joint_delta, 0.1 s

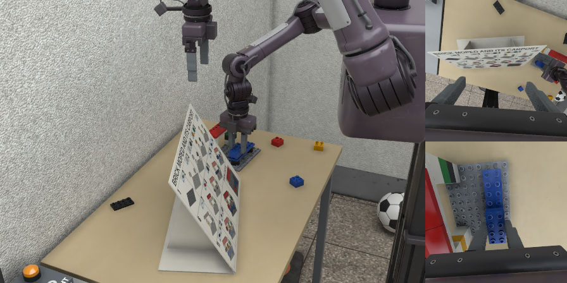R joints 69 59 -97 95 -65 -13 52, 434 -306 58, 0 0 -100, -95 31 0, 31. L joints 152 -4 -138 90 -35 62 -172, 483 -11 445, 0 0 -100, 0 -100 0, 110. Torso joints 877. Base. Camera 183 1153 902, 20 -85 -48, -98 -22 -1

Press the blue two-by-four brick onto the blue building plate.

R498498499497503499499469 B500500500
